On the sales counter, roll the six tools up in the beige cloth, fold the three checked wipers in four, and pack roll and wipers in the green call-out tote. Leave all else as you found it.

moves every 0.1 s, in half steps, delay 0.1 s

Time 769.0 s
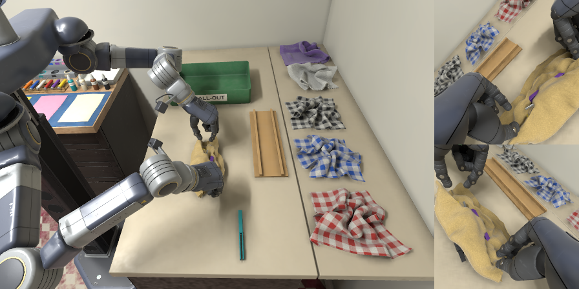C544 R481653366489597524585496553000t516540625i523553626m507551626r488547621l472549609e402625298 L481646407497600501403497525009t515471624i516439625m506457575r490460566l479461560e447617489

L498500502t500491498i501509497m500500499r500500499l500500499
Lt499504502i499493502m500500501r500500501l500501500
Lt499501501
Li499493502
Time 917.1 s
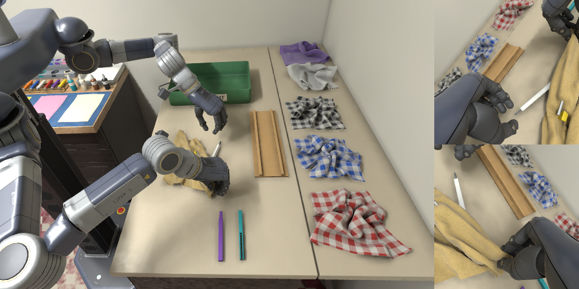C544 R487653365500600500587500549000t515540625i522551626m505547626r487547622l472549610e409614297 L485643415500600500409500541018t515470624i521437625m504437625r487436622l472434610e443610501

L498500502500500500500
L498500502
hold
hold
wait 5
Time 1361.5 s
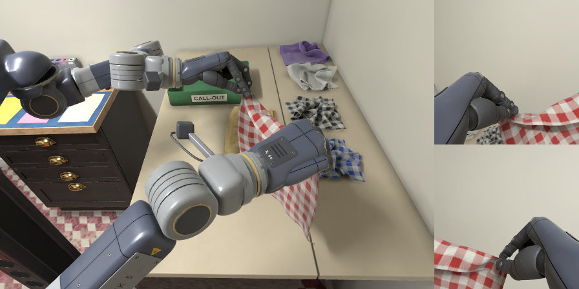C544 R531582326555572542569433525000t516538626i516552626m506545563r490543555l478542551e432601254 L506581371570571490432561461000t516447623i525450626m504446625r489456555l478458550e442591439

R475504527498488504500 L459502516496500506500t501487494m502507496
R475504527498488502500 L459504516496500504500
R475504527498488502500 L459504516498500504500e491502514
R475502525498488502500 L459502518498498506500e491498516
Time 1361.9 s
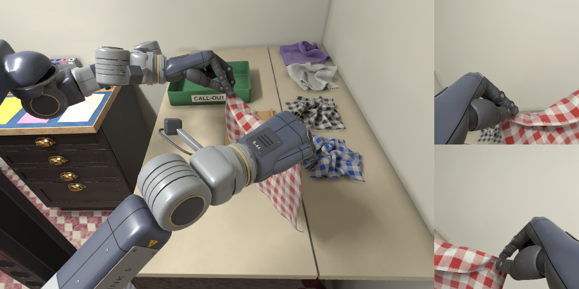C544 R526583332549574545568435533000t516538626i516552626m506545563r490543555l478542551e432601255 L498583375567573488429558459000t517447623i525450626m505445625r489456555l478458550e440593442

R479502521498490502500 L463500515496498504500e493502514
R483500517498492502500 L470500511498500504500e494500512
R488500512e502496502 L478502509e496502506
R490500508500496500500e500496500 L486500505500500502500e498504506
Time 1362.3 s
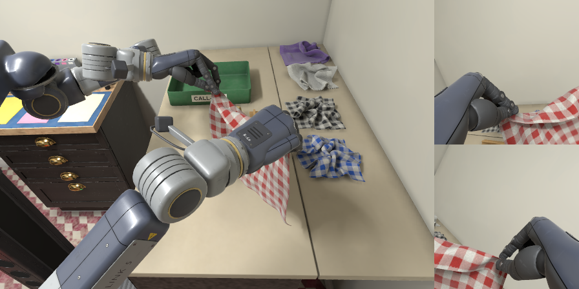C544 R522583336545576547567436539000t516538626i516552626m506545563r490543555l478542551e432601256 L490583378565575487428555458000t517447623i525450626m505445625r489456555l478458550e438593444

L492500502r500501500
hold
hold
hold
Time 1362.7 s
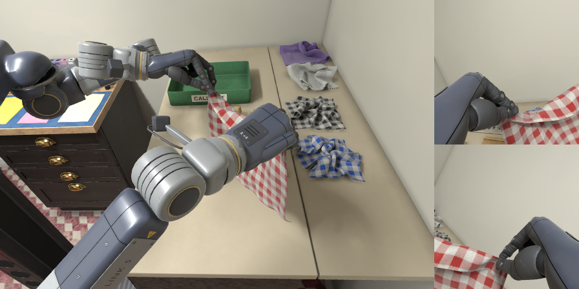C544 R521584337545576548566436540000t516538626i516552626m506545563r490543555l478542551e432601255 L489583378564575487427554458000t517447623i525450626m505445625r490457555l478458550e438593445

hold
L498498500
R498500500 L500496500
hold
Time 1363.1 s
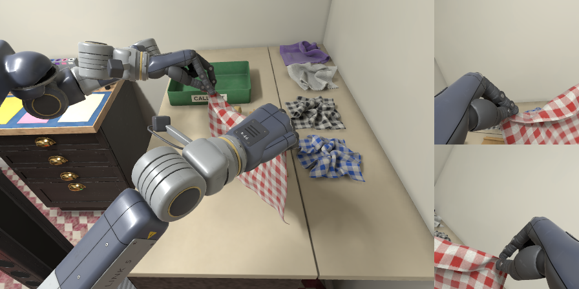C544 R521584337544576548566436540000t516538626i516552626m506545563r490543555l478542551e432601255 L489583378564575487427554458000t517447623i525450626m505445625r490457555l478458550e438593445

hold
hold
hold
L498500500
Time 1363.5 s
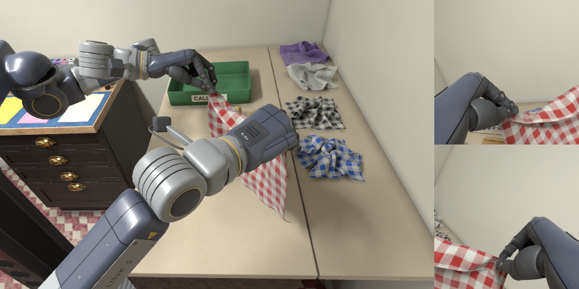C544 R521584337544576548566436540000t516538626i516552626m506545563r490543555l478542551e432601255 L490583378564575487427554458000t517447623i525450626m505445625r490457555l478458550e438592445

hold
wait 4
R498500502 L496500502
R498504502 L496504502498500500500
R498510504498500502500 L498508504
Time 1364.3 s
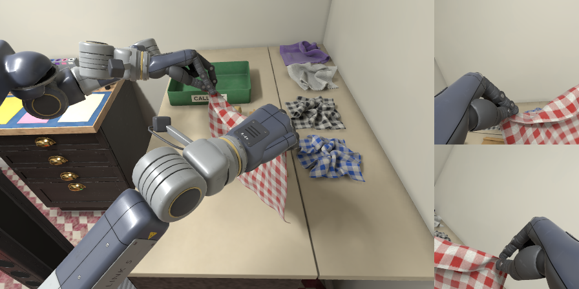C544 R521584337545576548566436540000t516538626i516552626m506545563r490543555l478542551e432602256 L490584378564575487427554458000t517447623i525450626m505445625r490457555l478458550e438593445

R496516504 L498510504
R496518506498500502500 L498514506500500502500
R498522506498500502500 L498518508
R498522506498500502500 L496520508498502502500
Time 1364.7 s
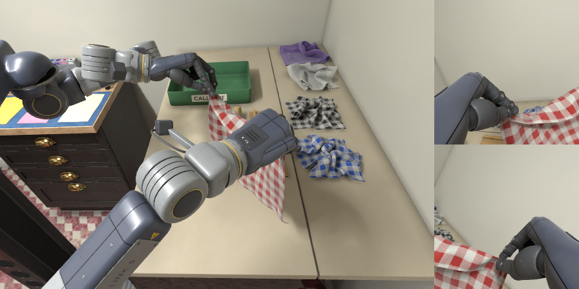C544 R521588338543577547567438541000t516538626i516552626m506545563r490543555l478542551e432603256 L490587379564576486427553457000t517447623i525450626m505445625r490457555l478458550e437596446

R496522506498500504500 L494520506498502502500
R496522508 L492520502498502504500
R496524508498500502500 L490518498
R496524504496500504500 L488518496498502504500
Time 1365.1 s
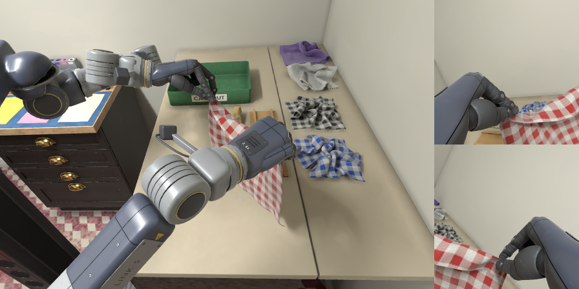C544 R521593339542579546568440541000t516538626i516552626m506545563r490543555l478542551e432605256 L489591380562577484425551458000t517447623i525450626m505445625r490457555l478458550e436599448

R494522502496498504500 L484520491498502506500e500506500
R490522498498498504500 L482520487500502508500
R484522493498500504500e492502490 L481520485500504508500
R482522487496500506500 L479522485498504508500
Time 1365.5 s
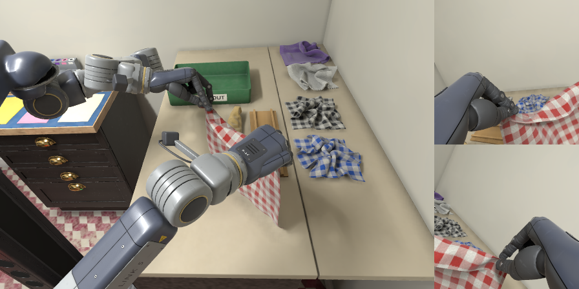C544 R520598340539581544570443543000t516538626i516552626m506545563r490543555l478542551e432607256 L486595379558579483423548458000t517447623i525450626m505445625r490457555l478458550e437600447

R481522485494498506500 L479524485498504508500
R479524485496498508500 L479524485500504508500
R477524485496500508500 L479524485500504510500
R475526483496500508500 L477524483498504510500
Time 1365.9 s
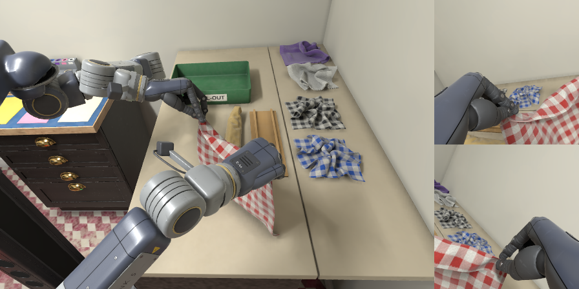C544 R516604336535584541572448546000t516538626i516552626m506545563r490543555l478542551e429608253 L482601375553582480419542460000t517447623i525450626m505445625r490457555l478458550e438603445

R473528483494500508500 L477522483498504508500e502494498
R475526483494500508500 L477522483500506508500e498476508
R475524483496500508500 L477522485500504510500e500476508
R473526483496500508500 L477524485498504510500e498474506
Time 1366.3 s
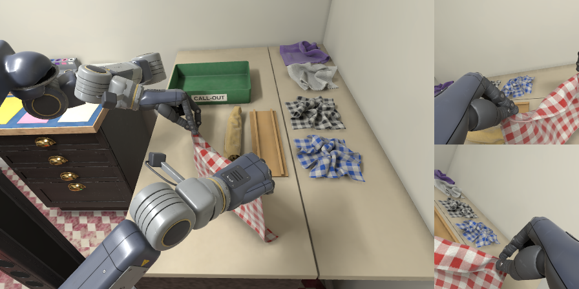C544 R511610332530588538575454547000t516538626i516552626m506545563r490543555l478542551e426609249 L477607371546586477415536463000t517447623i525450626m505445625r490457555l478458550e438602445

R475528481496500508500 L479524483498504510500e500474506
R475528483496498510500 L479524485498504510500t500485493m500509495e498476504
R475528483496498510500 L477524485498506510500t500487494m500508496e496476504
R475526483494500508500 L477524485498506510500e496476502
